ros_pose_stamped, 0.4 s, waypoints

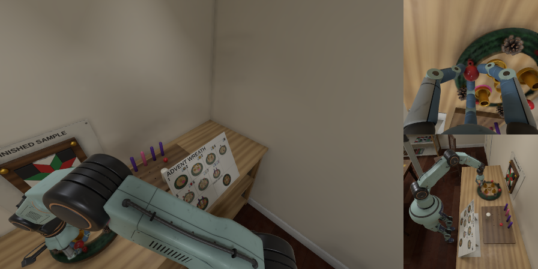R 520 328 90, 1 0 -100, 97 -25 1, 27, tips 0 -20 147, 19 12 146, -19 11 147. Base. Camera 30 148 782, 56 -57 -60, -71 -70 0
pose: {position: {x: 0.5197, y: 0.3280, z: 0.0903}, orientation: {x: 0.790, y: 0.614, z: 0.003, w: 0.002}}
gripper: {position: 0.0269}
thumb: {thumb_x: 0.0000, thumb_y: -0.0199, thumb_z: 0.1468}
index: {index_x: 0.0189, index_y: 0.0117, index_z: 0.1461}
middle: {middle_x: -0.0190, middle_y: 0.0114, middle_z: 0.1469}
base: {forward: 0.0000, left: 0.0000, turn_left: 0.000}

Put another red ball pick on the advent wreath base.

pose: {position: {x: 0.5184, y: 0.3269, z: 0.0875}, orientation: {x: 0.790, y: 0.613, z: 0.004, w: 0.001}}
gripper: {position: 0.0121}
thumb: {thumb_x: 0.0000, thumb_y: -0.0098, thumb_z: 0.1426}
index: {index_x: 0.0077, index_y: 0.0049, index_z: 0.1411}
middle: {middle_x: -0.0069, middle_y: 0.0034, middle_z: 0.1417}
base: {forward: 0.0000, left: 0.0003, turn_left: 0.000}
